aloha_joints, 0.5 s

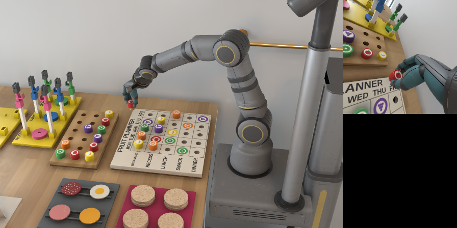R joints 6 13 -13 109 -29 27 49, 499 -179 92, 0 0 -100, 71 -70 0, 23, tips 13 22 104, 20 58 106, 5 57 105. Torso joints 506. Base. Camera 122 1179 984, 14 -82 -56, -99 -16 -1
[0.104, 0.225, -0.229, 1.909, -0.509, 0.474, 0.863, 0.29, 0.013, 0.022, 0.104, 0.020, 0.058, 0.106, 0.005, 0.057, 0.105, 0.506, 0.000, 0.000, 0.000]

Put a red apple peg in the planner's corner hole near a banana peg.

[0.178, 0.142, -0.302, 2.140, -0.563, 0.286, 0.824, 0.11, 0.014, 0.035, 0.101, 0.019, 0.051, 0.104, 0.006, 0.051, 0.103, 0.506, 0.000, 0.000, 0.000]
